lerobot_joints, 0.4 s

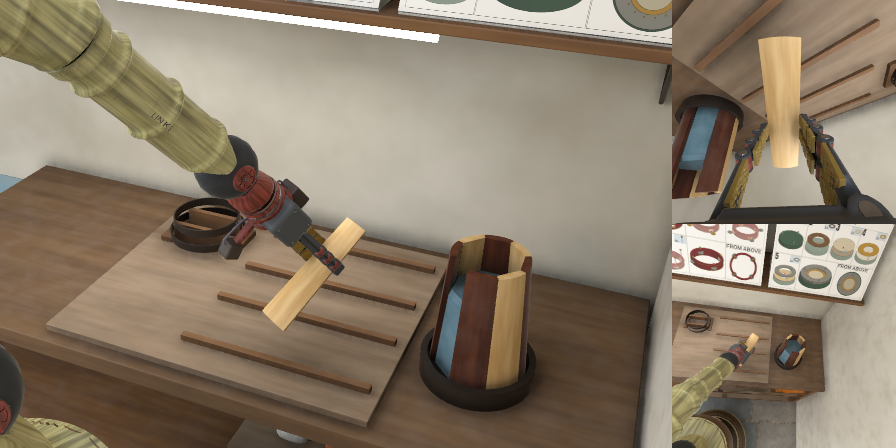R joints 0 -10 28 120 4 2 5, 582 4 171, 63 1 -78, 12 99 10, 48. Torso joints 101. Base. Camera -134 -713 839, 62 59 -52, 70 -72 1
{"j1.pos": -0.3, "j2.pos": -9.8, "j3.pos": 28.3, "j4.pos": 120.3, "j5.pos": 4.0, "j6.pos": 2.3, "j7.pos": 5.0, "grip.pos": 36, "t1.pos": 101.4, "forward.pos": 0.0, "left.pos": 0.0, "turn_left.pos": 0.0}

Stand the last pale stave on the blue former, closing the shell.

{"j1.pos": 4.8, "j2.pos": -12.7, "j3.pos": 30.5, "j4.pos": 129.9, "j5.pos": 14.6, "j6.pos": -20.2, "j7.pos": -2.6, "grip.pos": 27, "t1.pos": 101.4, "forward.pos": 0.3, "left.pos": 0.0, "turn_left.pos": 0.0}
